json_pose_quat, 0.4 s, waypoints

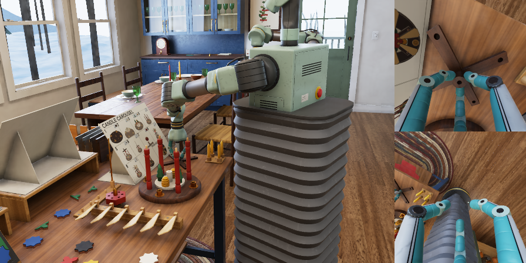R 389 -352 355, 0 0 -100, -90 -43 0, 44, tips 0 -30 146, 26 15 147, -26 15 147. L 574 48 29, 0 0 -100, -29 -96 0, 20, tips 0 17 146, 16 -10 146, -16 -10 147. Base. Camera -618 1187 672, 65 -70 -30, -74 -67 -3
{"right": {"position": [0.389, -0.352, 0.355], "rotation": [0.000, -0.845, 0.534, 0.002], "gripper": 0.044, "thumb": [0.000, -0.030, 0.146], "index": [0.026, 0.015, 0.147], "middle": [-0.026, 0.015, 0.147]}, "left": {"position": [0.574, 0.048, 0.029], "rotation": [0.001, 0.989, -0.146, 0.000], "gripper": 0.020, "thumb": [0.000, 0.017, 0.146], "index": [0.016, -0.010, 0.146], "middle": [-0.016, -0.010, 0.147]}, "base": [0.000, 0.000, 0.000]}

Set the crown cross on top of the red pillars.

{"right": {"index": [0.026, 0.015, 0.146]}, "left": {"position": [0.574, 0.048, 0.085], "gripper": 0.006, "thumb": [0.000, 0.006, 0.142], "index": [0.002, -0.002, 0.139], "middle": [-0.002, -0.001, 0.139]}}
